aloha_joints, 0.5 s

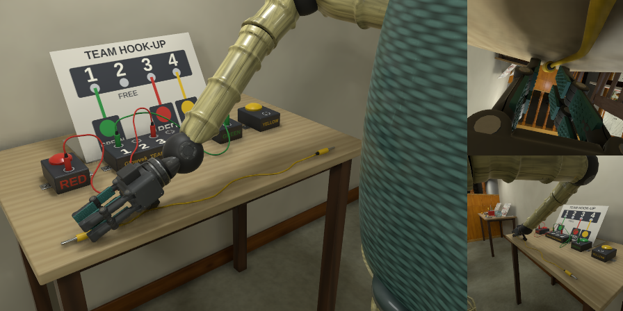R joints 98 -2 53 104 -51 20 148, 532 420 31, -1 93 -37, -100 0 1, 25. Torso joints 588. Camera -206 616 513, 73 -53 -43, -60 -80 -1
[1.718, -0.040, 0.932, 1.815, -0.895, 0.343, 2.589, 0.22, 0.588]

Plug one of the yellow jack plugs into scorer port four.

[1.717, -0.039, 0.932, 1.815, -0.896, 0.342, 2.590, 0.00, 0.588]
